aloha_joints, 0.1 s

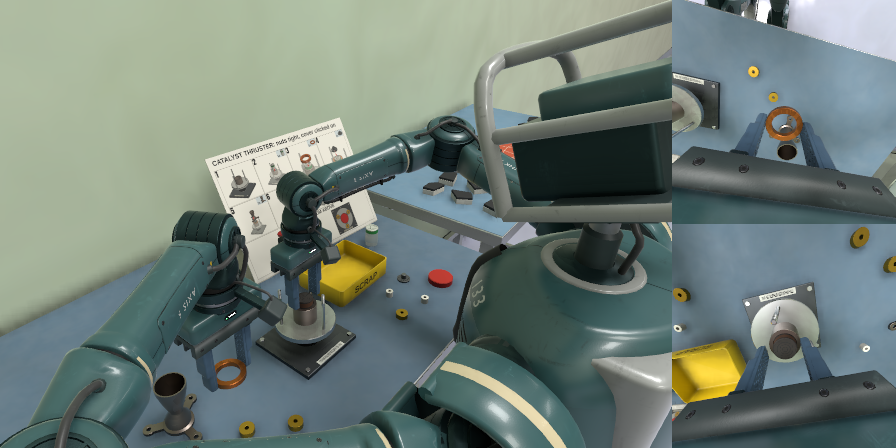R joints 105 13 -102 86 -75 83 -109, 463 -5 115, 0 -1 -100, 0 100 -1, 45. L joints 119 57 -105 118 -72 91 -120, 385 231 172, 0 0 -100, -1 100 0, 48. Torso joints 357. Base. Camera -29 497 672, 55 -67 -50, -77 -64 0
[2.081, 0.991, -1.839, 2.059, -1.256, 1.591, -2.102, 0.44, 1.826, 0.228, -1.775, 1.510, -1.316, 1.450, -1.903, 0.41, 0.357, 0.000, 0.000, 0.000]

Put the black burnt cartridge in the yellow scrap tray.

[2.081, 0.991, -1.838, 2.059, -1.256, 1.592, -2.102, 0.35, 1.821, 0.227, -1.778, 1.511, -1.320, 1.445, -1.901, 0.41, 0.357, 0.000, 0.000, 0.000]
